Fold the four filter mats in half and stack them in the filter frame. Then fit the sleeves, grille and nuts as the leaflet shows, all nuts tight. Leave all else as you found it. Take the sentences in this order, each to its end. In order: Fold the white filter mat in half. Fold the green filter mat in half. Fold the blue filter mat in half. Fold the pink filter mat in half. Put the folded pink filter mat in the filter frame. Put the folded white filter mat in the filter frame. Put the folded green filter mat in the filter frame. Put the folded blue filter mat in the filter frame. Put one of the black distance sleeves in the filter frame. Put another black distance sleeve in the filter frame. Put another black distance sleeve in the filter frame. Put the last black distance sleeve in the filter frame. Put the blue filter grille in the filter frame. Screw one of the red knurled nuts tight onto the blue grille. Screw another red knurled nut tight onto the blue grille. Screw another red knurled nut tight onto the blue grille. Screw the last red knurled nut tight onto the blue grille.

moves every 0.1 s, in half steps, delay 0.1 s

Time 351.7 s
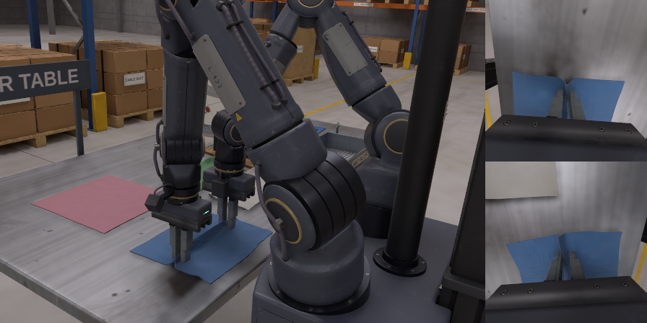C519 R497622485500600500586500449013e535498506 L475622449500600500413500550012e483494413

hold
R503504500500500500495 L502504499500500500497
R503504500500500500504
hold
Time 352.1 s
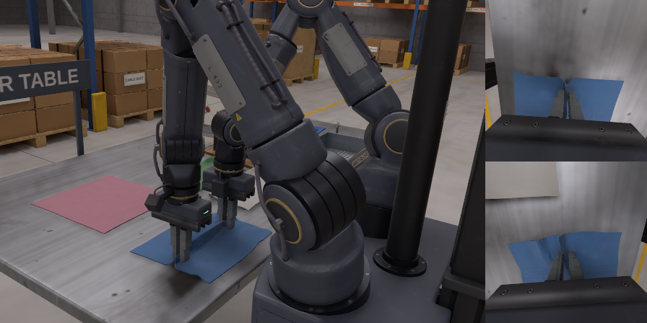C519 R497622485500600500586500449011e535498506 L475622449500600501413499550008e483494413

hold
R502504499500500500490 L503504498499500498497
hold
hold
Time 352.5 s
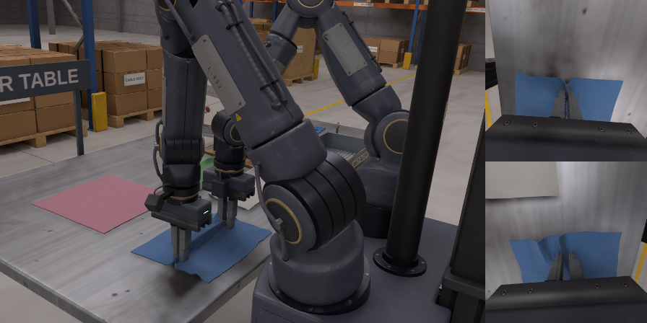C519 R497622485500600500586500450011e535498506 L475622449500600500413500550005e483494413

hold
hold
R503504500500500500497 L502506499500500500508
L502506499500500500490
L503504498
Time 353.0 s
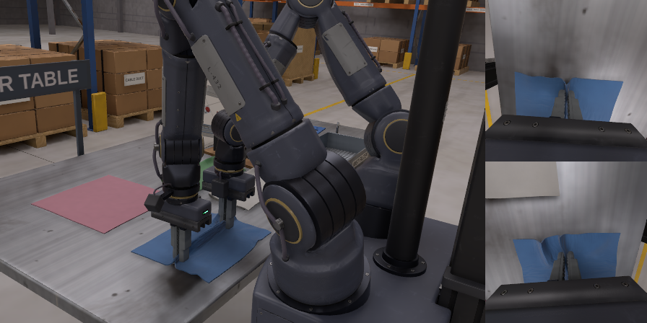C519 R497622485500600500586500450005e535498506 L475622449500600500413500550005e483494413

hold
hold
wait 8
R503498500 L500496497
R503488500 L502488496498500501500
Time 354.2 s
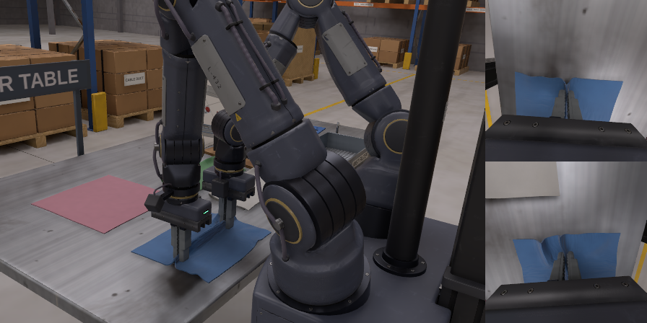C519 R497622485500600500586500450005e535498506 L475622449500600501413500550004e483494413

R503480500 L503480498
R503476500 L502474499
R503472500 L502468499
R502466499502500499500 L502466499
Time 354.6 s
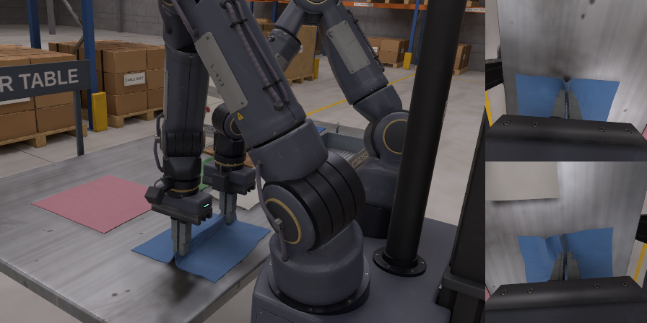C519 R497618485500600500586500450005e538496506 L475618448500600500413500550004e485492410

R502464499 L503464498
R502460499 L502462499
R503458500 L502458499
R504458499 L504458499
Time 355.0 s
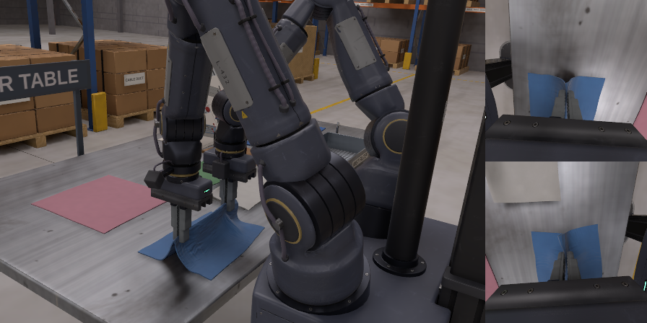C519 R497610485500600500586500450005e543493507 L475610448500600500413500550004e488489404

R504458499 L506458498
R505460496 L506460498
R506460495 L506460498
R508460497 L508460497
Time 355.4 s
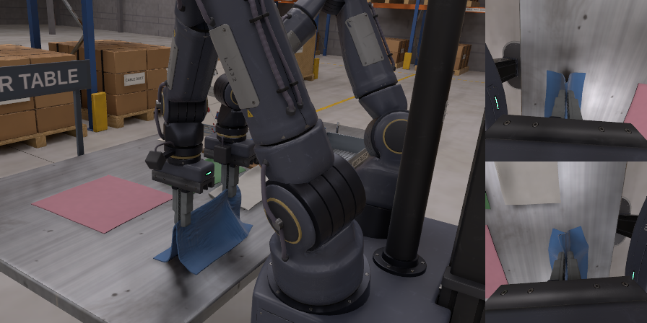C519 R498602485500600500586500450005e550490507 L476602448500600500414500550004e492486397

R509464495 L509464495
R511468494 L509466495
R512470493 L511470494
R512474493 L514476492
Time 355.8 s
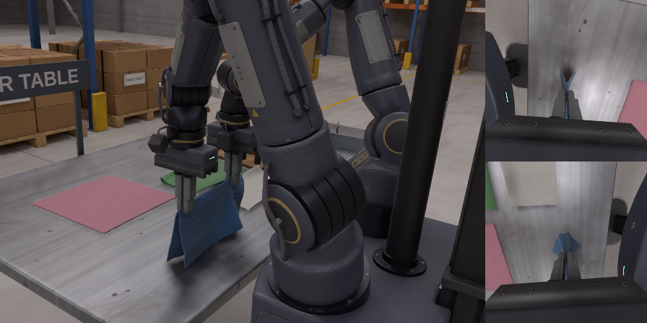C519 R499594484500600500586500450005e556488507 L478594447500600500413500550004e496484391

R512478493 L514480492
R512484493 L512482493
R509490495 L508488497499500498500
L504496499
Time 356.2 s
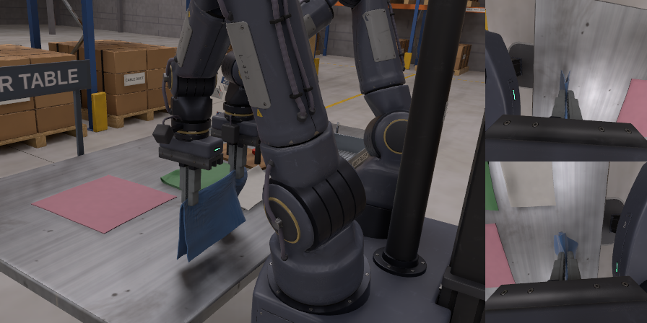C519 R501590483500600500586500450005e560486506 L480590446500600500413500550004e500484387

hold
L502500499
hold
hold
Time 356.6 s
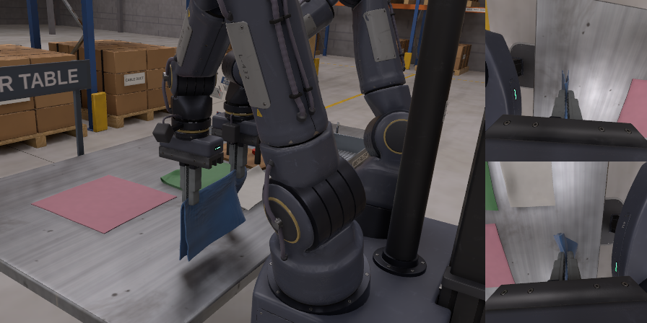C519 R502590483501600500586500450005e560486506 L480590446500600499414501550004e500484387

hold
hold
hold
hold
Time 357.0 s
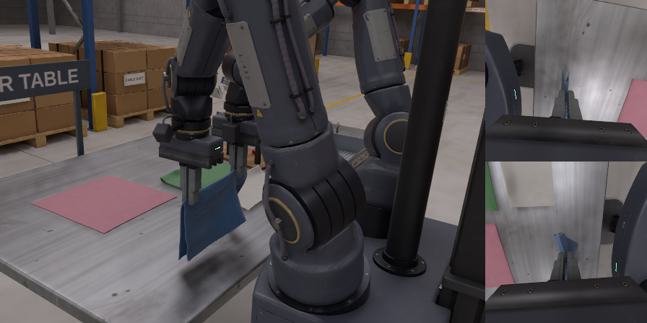C519 R502590483501600500586500450005e560486506 L480590445500600499414501550004e500484387

hold
hold
hold
hold
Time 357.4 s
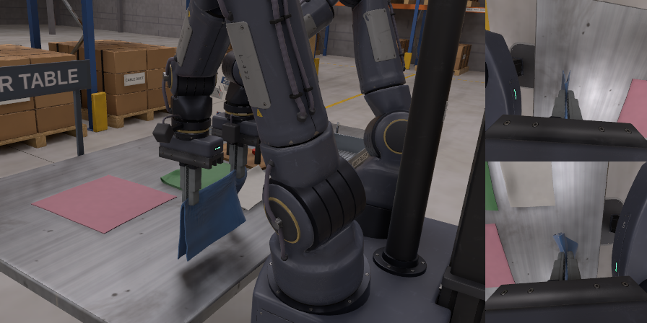C519 R502590483501600500586500450005e560486506 L480590445500600499414501550004e500484387

hold
R503498500504500499500
R503498500508500497500
R504498502511500494500
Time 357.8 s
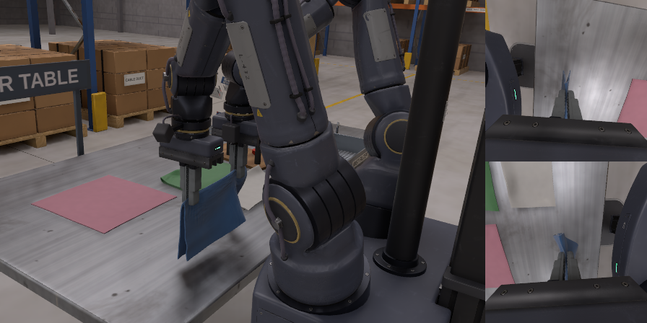C519 R502590483501600502586500450005e560486506 L480590445500600499414501550004e500484387

R504498502512500493500
R504498505512500493500
R504498505515500493500
R504498505515500493500
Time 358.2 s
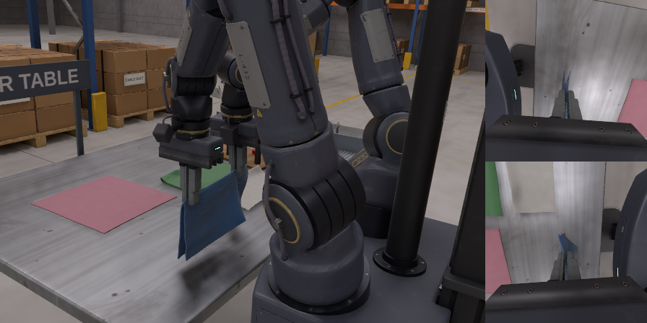C519 R502590483506599510586500450005e557486504 L480590445500600499414501550004e500484387

R504498502514500492500
R504500502512500493500
R504500502509500495500
R504498502
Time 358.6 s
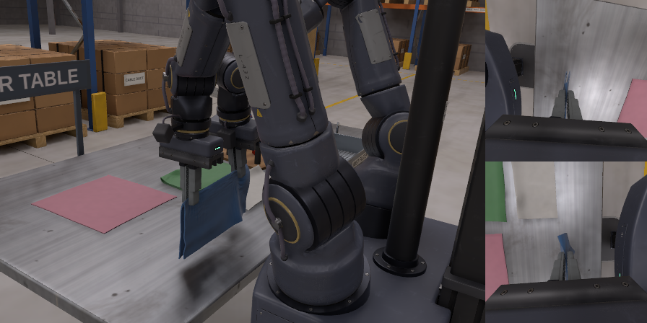C519 R502590484511597520587500450005e553487501 L480590446500600500414501550004e500484387

hold
hold
hold
hold
hold
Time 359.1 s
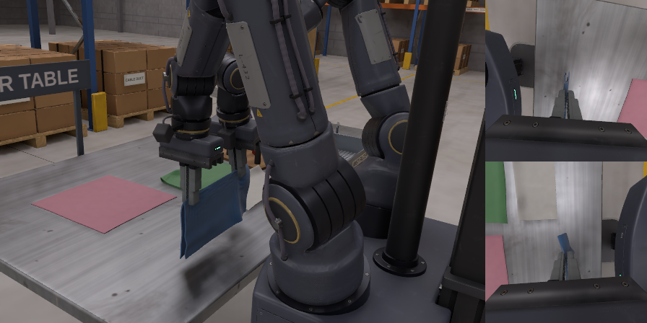C519 R502590484512597521586500450005e552487500 L480590446500600500414501550004e500484387

R500506503500500497500 L498504501
R497512505499500496500 L495512504499500498500
R492516506499500496500 L491516505498500497500
R491516507499500496500 L489516506498500497500
